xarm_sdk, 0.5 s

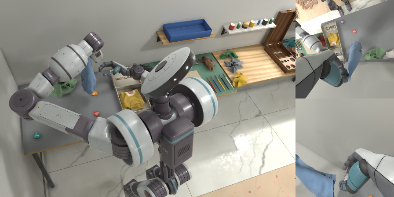R 746 -75 203, 0 100 3, 100 0 1, 41, tips 21 27 153, 29 88 154, 6 88 154. L 718 29 460, 91 -5 -40, 39 38 84, 0, tips 19 -51 153, 30 -61 154, 6 -58 153. Base. Camera -381 511 1531, 45 -42 -78, -58 -81 10
right.set_servo_cartesian([745.7, -75.2, 202.9, 24.6, -88.3, -114.4])
right.set_gripper_position(291)
right.move_thumb(21.4, 27.2, 153.0)
right.move_index(29.5, 88.3, 154.5)
right.move_middle(6.0, 88.5, 154.4)
left.set_servo_cartesian([718.1, 29.3, 460.4, 115.8, 21.7, 97.1])
left.set_gripper_position(0)
left.move_thumb(18.5, -50.6, 152.9)
left.move_index(30.3, -61.1, 154.5)
left.move_middle(6.3, -58.3, 153.1)
base.move(0.0, 0.0, 0.0)

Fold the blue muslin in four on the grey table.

right.set_servo_cartesian([746.2, -63.6, 250.0, 13.6, -81.6, -109.4])
right.set_gripper_position(292)
right.move_thumb(21.4, 26.5, 153.3)
right.move_index(29.5, 88.2, 154.4)
right.move_middle(6.0, 88.7, 154.4)
left.set_servo_cartesian([717.6, 29.1, 510.5, 115.8, 21.7, 97.0])
left.move_thumb(25.6, -82.2, 138.3)
left.move_index(28.2, -39.2, 144.4)
left.move_middle(6.9, -50.2, 148.4)
base.move(-0.1, 0.1, 0.0)
